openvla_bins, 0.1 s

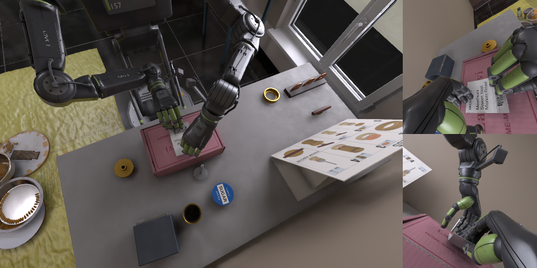R -81 -30 666, 31 89 34, 32 24 -92, 0, tips 15 43 123, 21 54 125, 4 54 124, -13 50 120, -28 52 109. L -26 23 653, -1 33 95, 67 -70 25, 50, tips 15 -14 125, 21 -79 126, 4 -80 125, -12 -80 122, -28 -81 110. Base. Camera 721, 5 -38 -92

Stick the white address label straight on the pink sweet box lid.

128 128 128 128 128 128 0 128 128 128 128 128 128 128 128 128 128 128 128 128 128 128 128 130 131 128 128 128 133 128 128 128 128 128 128 128 128 128 128 128 128 128 128 128 128 128 128
